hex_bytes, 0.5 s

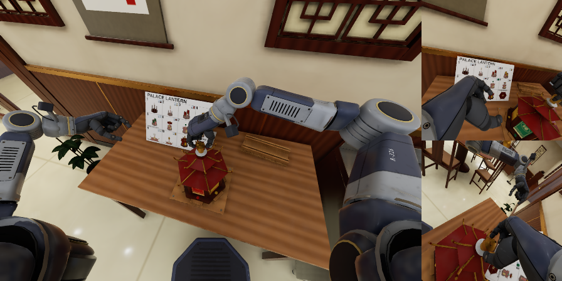R -36 419 324, 0 100 1, -100 0 1, 21, tips 14 23 124, 15 72 125, 6 45 69, -10 41 62, -22 40 56. L -329 407 380, 78 61 -11, -15 0 -99, 33, tips 15 -14 124, 15 -80 125, 6 -43 74, -10 -40 66, -21 -39 59. Base. Camera 739, 0 77 64, 100 0 0

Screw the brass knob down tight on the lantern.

800800800800800800F697558B28018B77557F6800800800800800800800800800800800800800800800A73800800800800800800800800800800800800800800800800800800
